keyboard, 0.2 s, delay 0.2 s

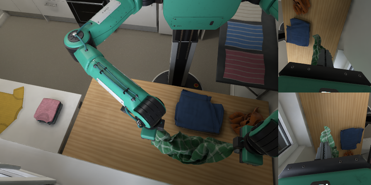R -15 692 168, 0 100 -1, 23 1 97, 2. L 289 689 89, 1 100 0, -23 0 -97, 2. Base. Camera 1984, -9 90 43, 100 9 0

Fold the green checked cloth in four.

R> r1 x2 L> r1 x2
